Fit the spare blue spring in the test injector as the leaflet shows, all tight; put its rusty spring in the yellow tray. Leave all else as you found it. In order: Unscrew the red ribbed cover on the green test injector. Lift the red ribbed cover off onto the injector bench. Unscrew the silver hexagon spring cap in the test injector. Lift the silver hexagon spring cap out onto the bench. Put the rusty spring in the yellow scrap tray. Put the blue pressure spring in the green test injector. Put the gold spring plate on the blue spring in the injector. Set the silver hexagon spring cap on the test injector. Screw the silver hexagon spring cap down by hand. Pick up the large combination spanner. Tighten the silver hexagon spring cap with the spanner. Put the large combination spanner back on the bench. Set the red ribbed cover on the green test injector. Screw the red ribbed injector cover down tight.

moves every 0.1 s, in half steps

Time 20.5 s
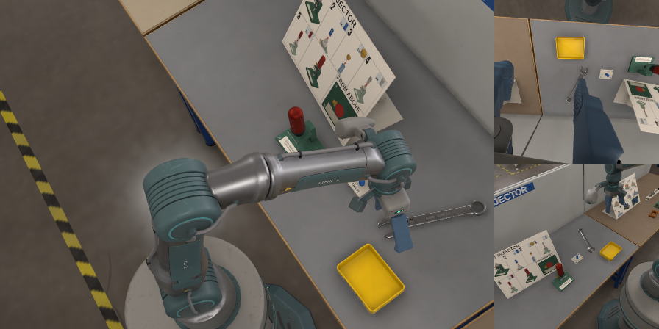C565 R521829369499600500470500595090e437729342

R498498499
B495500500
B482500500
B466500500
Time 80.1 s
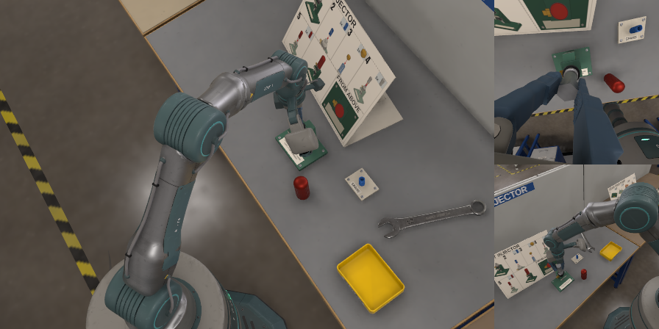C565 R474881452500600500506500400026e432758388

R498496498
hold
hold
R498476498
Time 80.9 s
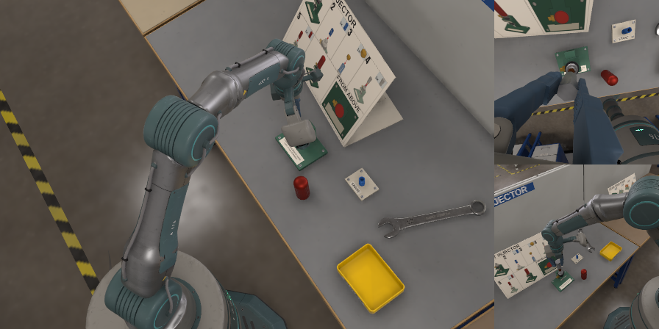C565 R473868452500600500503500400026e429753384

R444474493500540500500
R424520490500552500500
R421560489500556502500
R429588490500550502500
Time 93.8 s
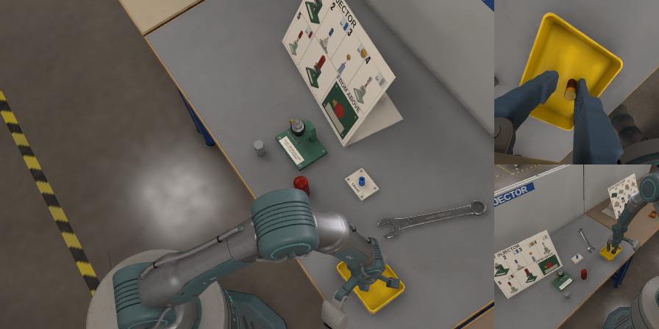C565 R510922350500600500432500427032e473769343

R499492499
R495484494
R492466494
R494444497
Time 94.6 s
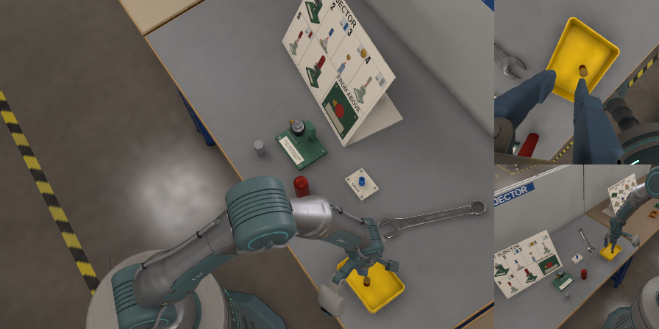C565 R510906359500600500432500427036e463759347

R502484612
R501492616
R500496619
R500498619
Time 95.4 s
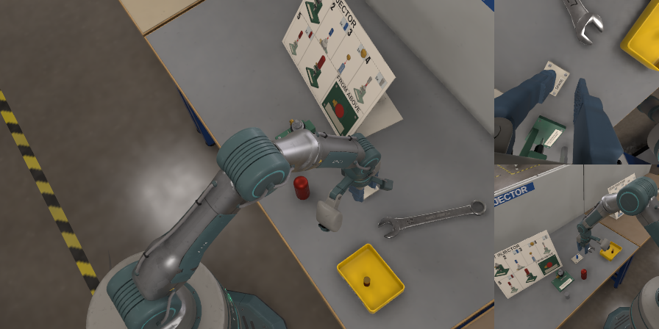C565 R511906408500600499432499427036e459769374

R500524568
R501528540
R501522516
hold
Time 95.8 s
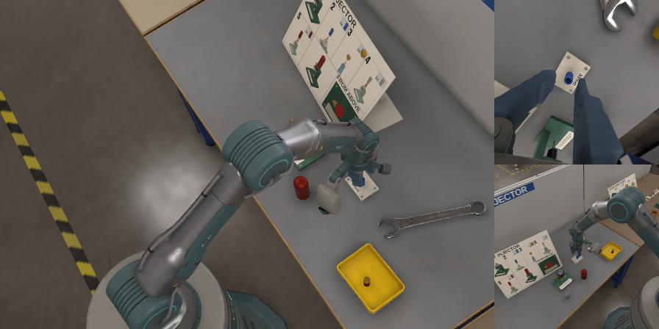C565 R512912419500600499432499427036e460776380

hold
hold
hold
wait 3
R499498496
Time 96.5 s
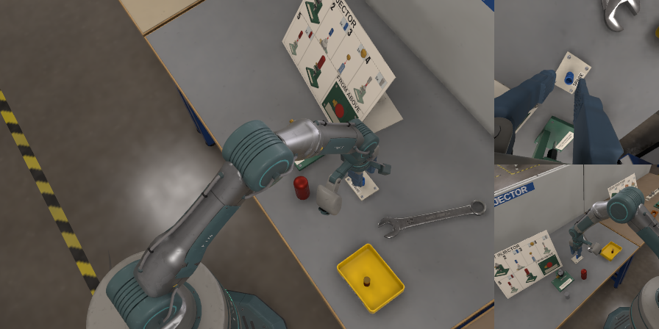C565 R512912419500600500432500427036e460776380

hold
R499496496
hold
hold
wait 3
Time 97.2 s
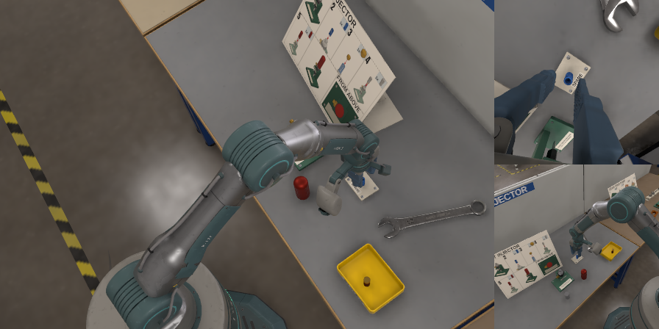C565 R512912418500600500432500427036e460776380

R500516500500502500496
R503534503
R503540503503500500500
R501534501
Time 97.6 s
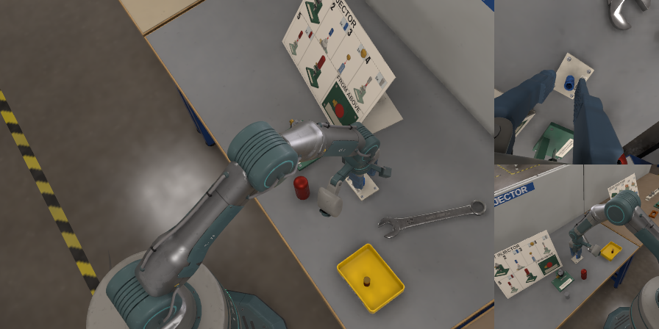C565 R512918419500600500432500427036e462780381

R500520500501500499500
R500506500
hold
hold
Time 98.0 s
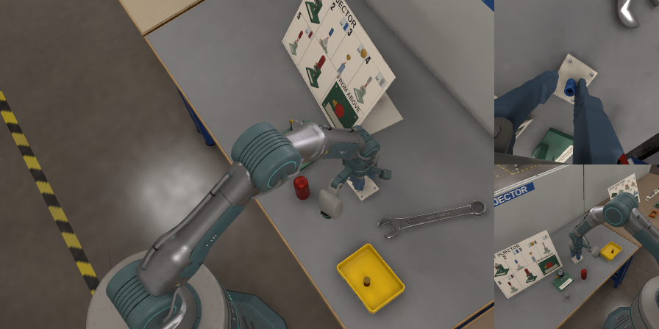C565 R513921419500600500432500427032e463782382

R501496499500500500478
hold
R499498499
hold
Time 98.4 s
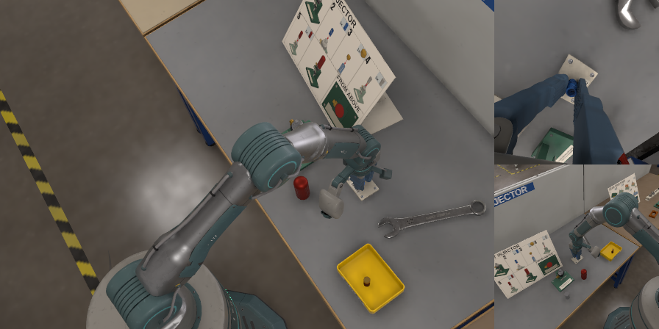C565 R513921420500600500432500427016e463783382

hold
R497498497500500500494
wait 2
R497486497
R496470498
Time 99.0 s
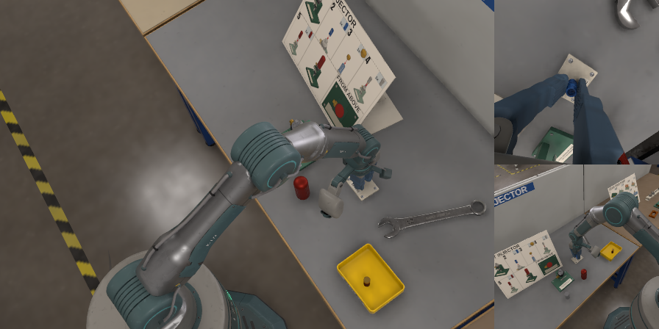C565 R513919420500600500432500427016e463782382

R488452505
R478442515
R467436526
R453434535
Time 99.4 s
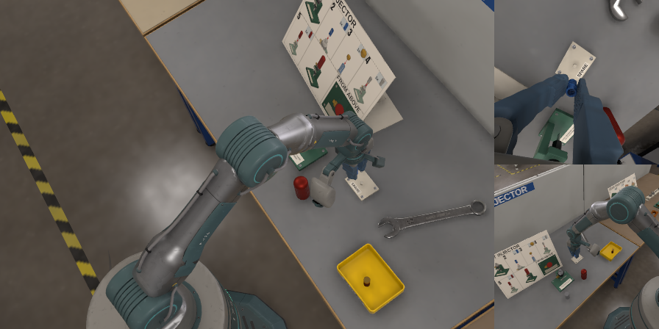C565 R507907424500600500432500427016e457774382

R443432545
R436430552
R429430556
R424430560
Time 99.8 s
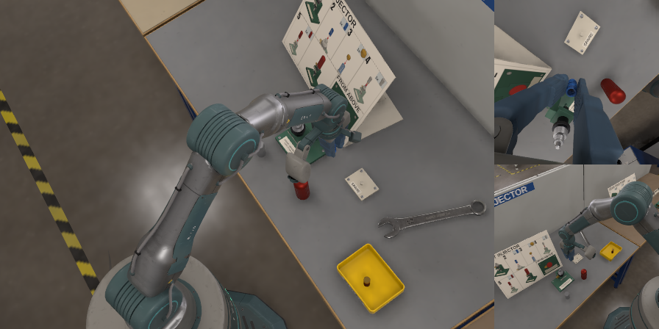C565 R493893436501600500432500427016e446764384

R423432561
R424438560
R429448558
R436462552
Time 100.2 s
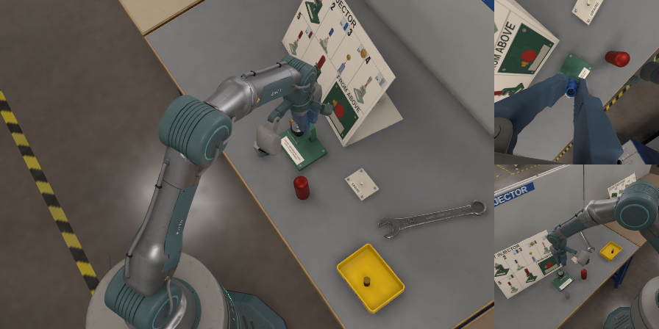C565 R477881449501600500432500427016e434758387

R454486535
R474508519
R490510507
R496502501
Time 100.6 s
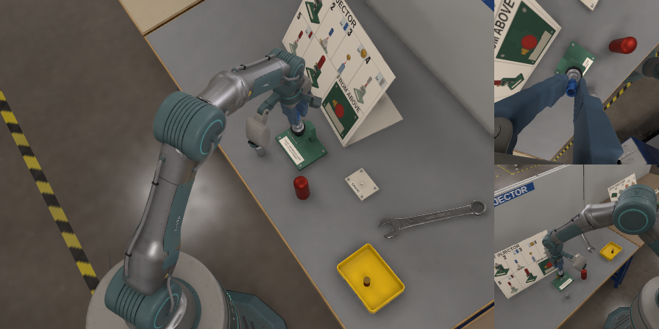C565 R473882454500600500432500427016e431759389

R497496497
hold
hold
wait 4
R500500497
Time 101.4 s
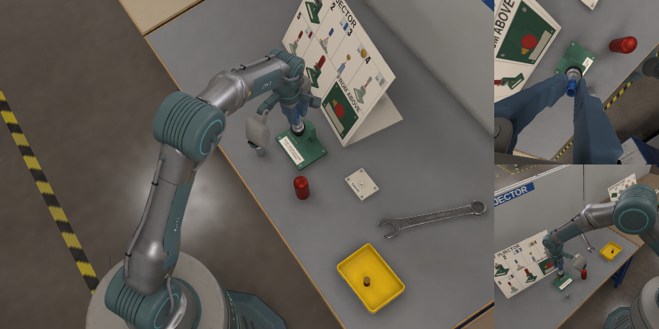C565 R472882454500600500432500427016e431759389

R500504497
R500506497
R497506497
R497504497
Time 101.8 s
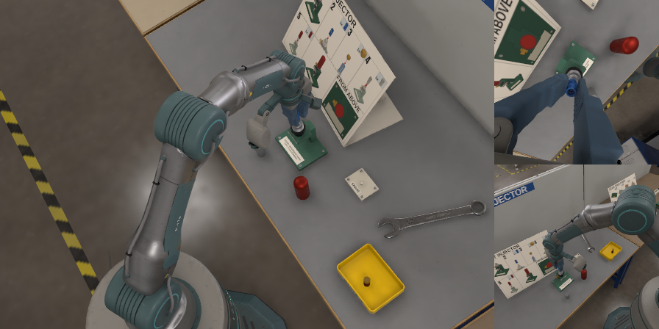C565 R473883454500600500432500427016e431760390

R497502497
hold
R499502499
R499504499
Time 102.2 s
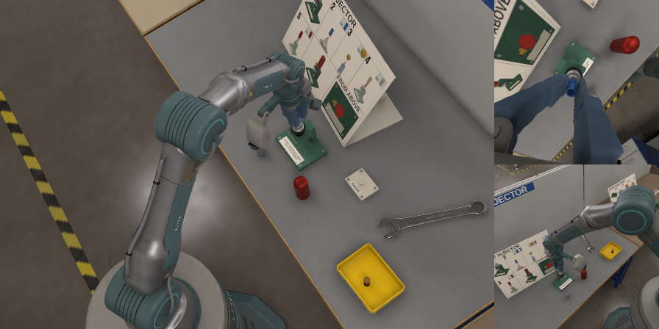C565 R472884454500600500432500427016e432760390

R500508497
R500508497
R500508497
R499506499
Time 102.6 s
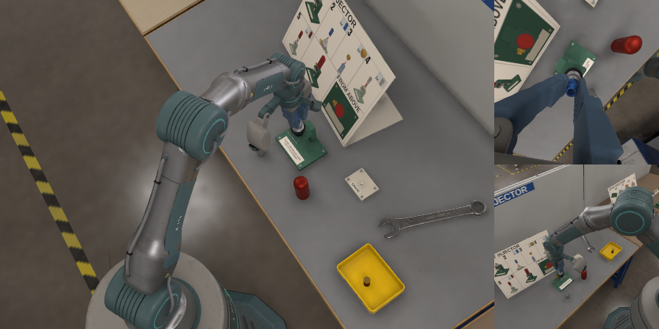C565 R472886454500600500432500427016e432761391

hold
R499498499
hold
hold
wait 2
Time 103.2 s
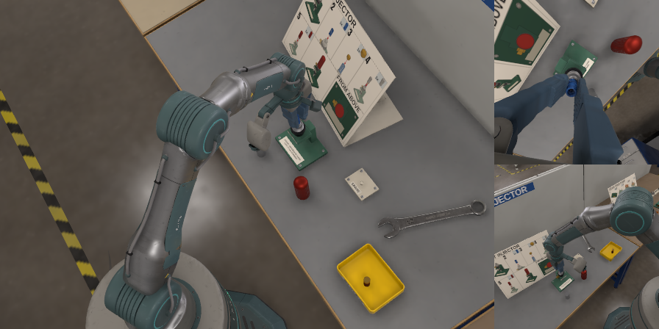C565 R472886454500600500432500427016e432761391

hold
R500498497500500500517
hold
hold
hold
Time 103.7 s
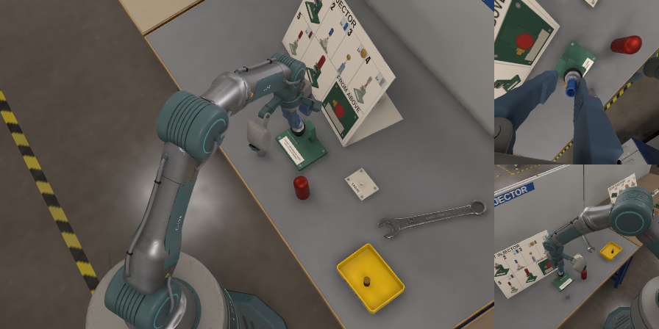C565 R472886453500600500432500427033e432761391

hold
hold
R497492497
R495484494
R493468493
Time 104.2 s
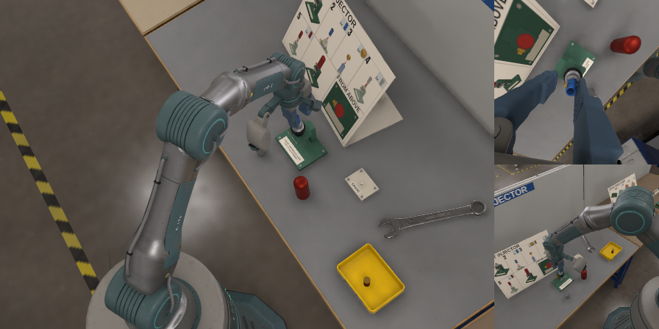C565 R472885453500600500432500427033e432760390

R496452493
R505448476500498500500
R519458441500492500500
R532478411500486500503
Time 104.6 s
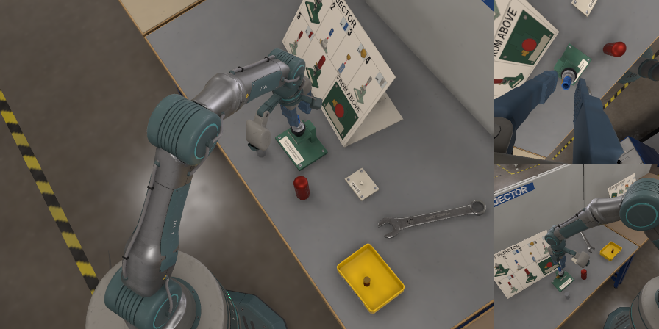C565 R474876447500600500434500425033e430754384

R538502392500482500500
R541520386500482500500
R541528386500482500500
R542532384497482500500
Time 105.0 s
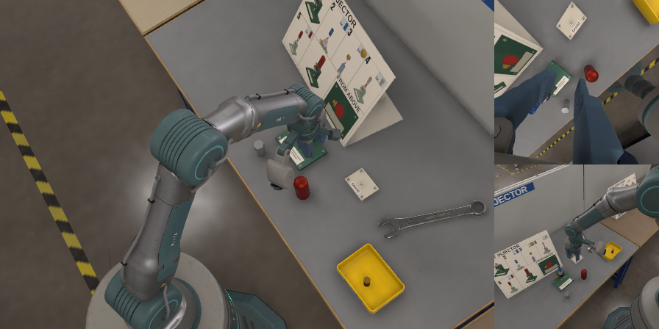C565 R483879424500600501445501417036e435749373

R541534381497482499500
R542534381499482498500
R543532381499482498500
R543534383497482499500
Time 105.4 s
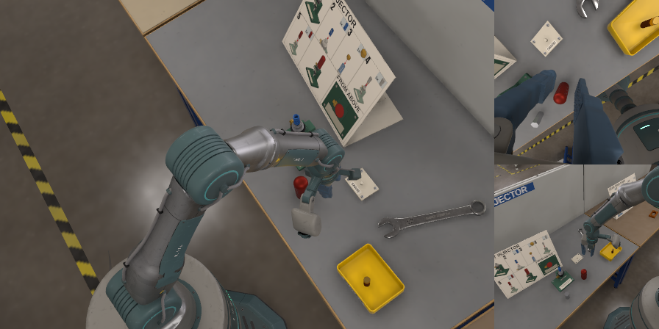C565 R492887399500600501457501410036e442748363

R541534383497482499500
R542534381497482499500
R542534383497482499500
R541536388499482498500
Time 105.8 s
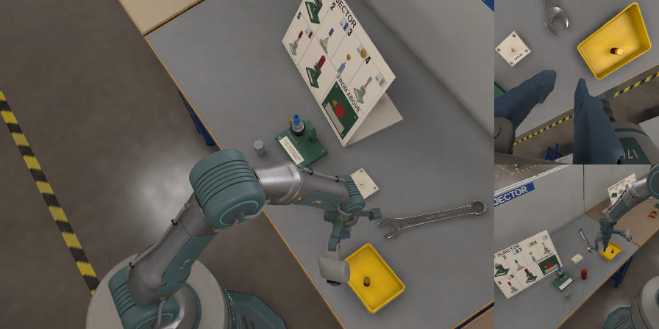C565 R501894374499600501470501405036e452751352

R539538391499482498500
R537544401498484499500
R532546412498486499500
R525546434497490496500
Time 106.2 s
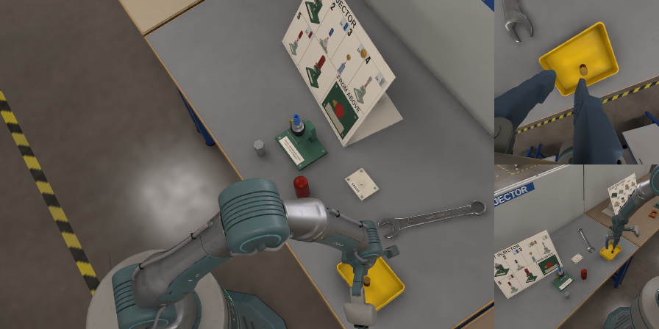C565 R509904352499600501482501402036e462757342

R513540461
R504528485498498498500
hold
R500500500
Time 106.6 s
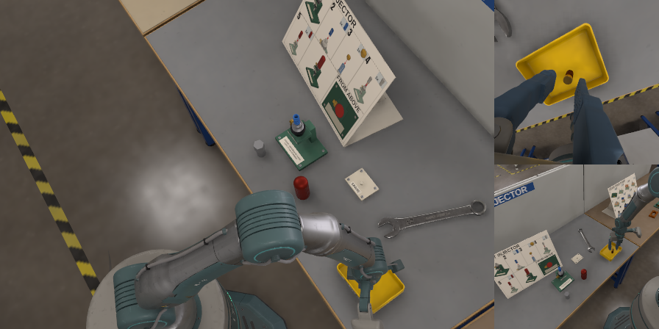C565 R511910347499600501485501401036e467761340

hold
hold
hold
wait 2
R498498502
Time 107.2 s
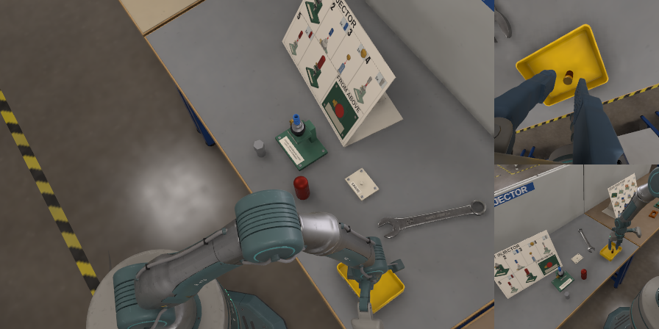C565 R511910347500600500485500401036e467761340

R499498504
hold
hold
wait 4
R498508502500500500496
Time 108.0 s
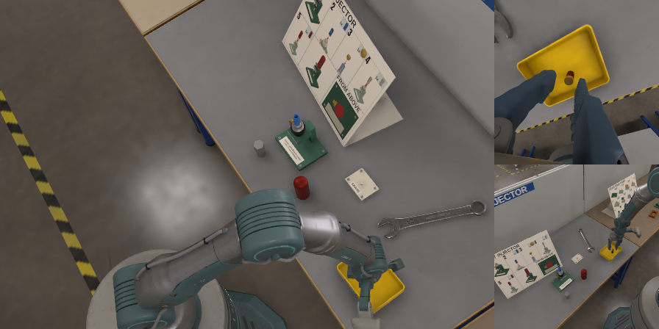C565 R511910348500600500485500401036e467761340

R499520504
R499526504
R498524502
R498512502
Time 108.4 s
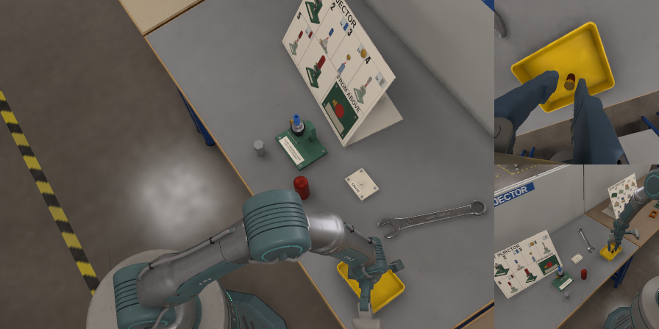C565 R511916348500600500484500401032e470765341

R499502504
R499498504
hold
hold
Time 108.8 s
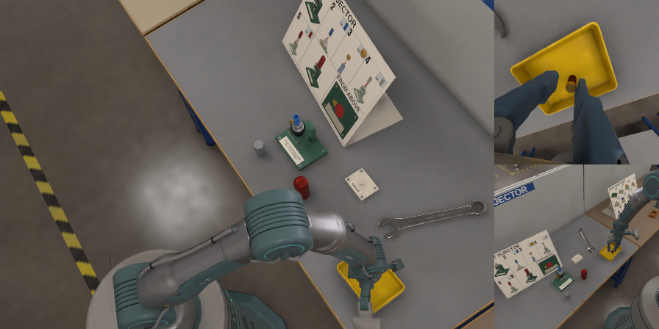C565 R511916349500600500485500401032e470766341

R498498500500500500482
hold
hold
hold
hold
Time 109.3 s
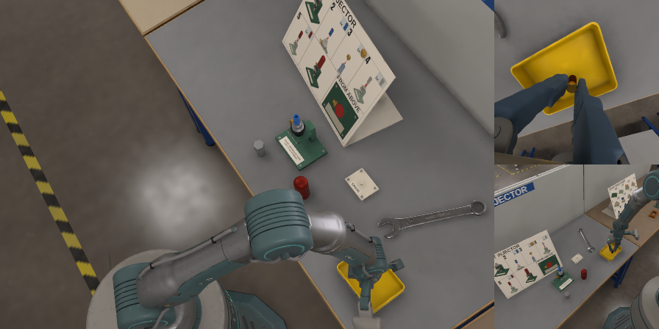C565 R511916349500600500485500401016e470766342

R498498500500500498497
hold
hold
hold
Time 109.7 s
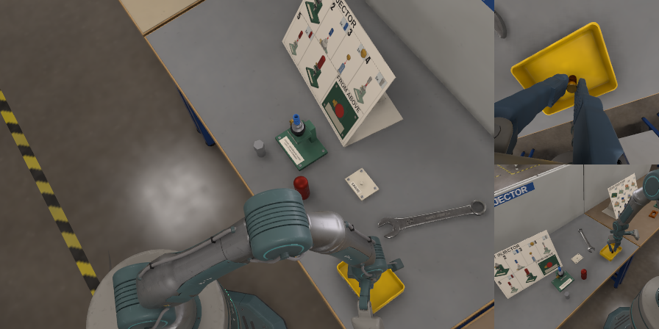C565 R511916349500600500485500401016e470766342

R498488498
R496476501
R494464511500498500500
R490456526500496500500
